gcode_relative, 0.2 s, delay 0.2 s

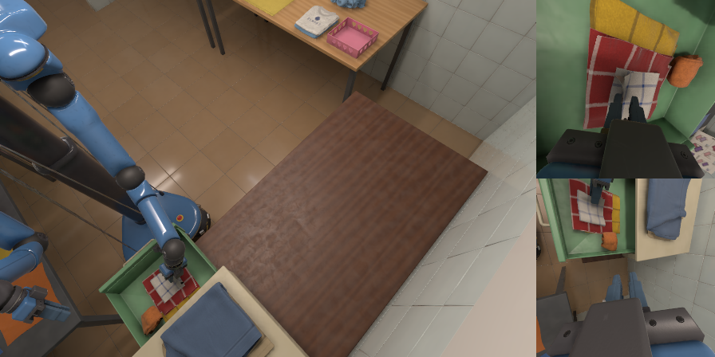R 525 -207 370, 51 15 -85, 83 17 53, 16. L 569 25 70, 0 -47 -88, 1 -88 47, 16. Base. Camera 991 300 1232, -36 24 -90, 70 71 -8

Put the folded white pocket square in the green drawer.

T2 G91 G1 X-0.2 Y4.9 Z10.0
